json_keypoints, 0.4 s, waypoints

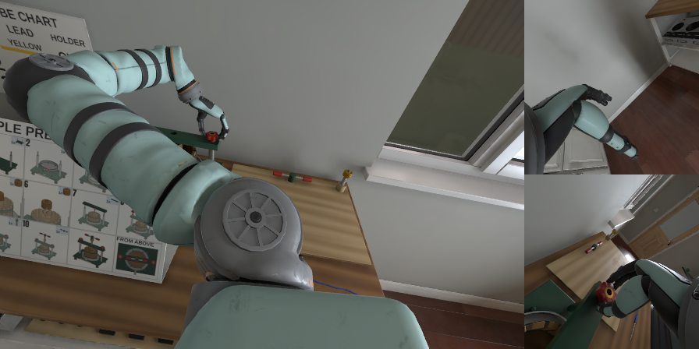R 228 -656 1007, -1 -1 -100, -100 -3 1, 33, tips 10 16 104, 18 62 105, 3 61 105. L 395 397 1072, 0 0 -100, -100 0 0, 81, tips 13 10 103, 18 -89 104, 3 -89 105. Base. Head -85 38. Camera 87 -86 1344, -3 -79 -62, -98 -9 17
{"right": {"points": [229.3, -654.7, 1127.1, 254.2, -654.7, 1006.8, 201.5, -656.5, 1007.5], "thumb": [10.4, 16.4, 104.1], "index": [17.9, 62.0, 105.3], "middle": [3.1, 61.4, 105.2]}, "left": {"points": [395.4, 397.1, 1192.3, 344.8, 396.9, 1072.5, 445.4, 396.8, 1072.1], "thumb": [12.7, 10.3, 103.3], "index": [17.8, -89.0, 104.3], "middle": [3.5, -89.5, 105.3]}, "base": [0.0, 0.0, 0.000], "head": [-1.483, 0.663]}

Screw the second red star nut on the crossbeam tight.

{"right": {"points": [229.6, -655.6, 1127.6, 259.6, -654.7, 1007.2, 196.5, -657.0, 1008.0], "thumb": [11.4, 11.4, 104.1], "index": [17.9, 67.0, 105.3], "middle": [3.1, 66.4, 105.2]}, "left": {"points": [395.8, 396.7, 1192.4, 345.1, 396.6, 1072.5, 445.7, 396.5, 1072.3]}, "head": [-1.482, 0.663]}
